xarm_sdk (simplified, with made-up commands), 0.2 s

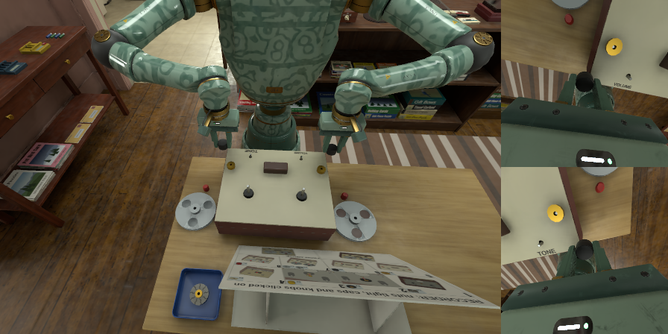R 393 -155 136, 1 -1 -100, 0 -100 1, 31. L 391 183 136, 1 0 -100, 1 -100 0, 31. Base. Camera 877 -10 671, -59 -7 -80, -9 100 -3
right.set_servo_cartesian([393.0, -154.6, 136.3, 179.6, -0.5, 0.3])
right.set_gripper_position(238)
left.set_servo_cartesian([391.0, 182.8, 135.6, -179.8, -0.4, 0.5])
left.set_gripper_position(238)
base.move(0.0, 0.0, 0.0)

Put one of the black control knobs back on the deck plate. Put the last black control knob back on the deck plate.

right.set_servo_cartesian([402.6, -108.1, 148.8, 179.8, -0.5, 0.3])
right.set_gripper_position(128)
left.set_servo_cartesian([400.1, 135.5, 149.2, -180.0, -0.4, 0.5])
left.set_gripper_position(127)
base.move(0.0, 0.1, 0.0)
